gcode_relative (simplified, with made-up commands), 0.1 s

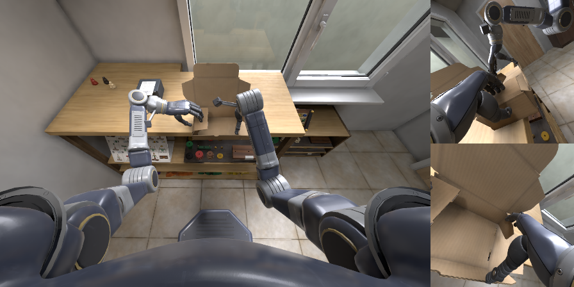R 543 -104 868, -2 1 -100, 99 -17 -2, 96, tips 15 -25 115, 21 119 116, 4 126 114, -13 120 114, -27 113 96. L 533 95 872, 5 -50 -86, -6 86 -50, 46, tips 15 -17 124, 21 -77 126, 4 -77 126, -12 -77 121, -28 -79 109. Base. Head 0 58. Camera 100 1 1377, 53 0 -85, 0 -100 0

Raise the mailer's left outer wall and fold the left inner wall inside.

T1 G91 G1 X-4.0 Y0.2 Z-1.4 A0.0 B0.1 C0.0 S96.0
T1 M100 (middle) 0.3 -1.7 0.3
T2 G91 G1 X0.0 Y0.0 Z0.0 A0.0 B0.0 C0.0 S43.8
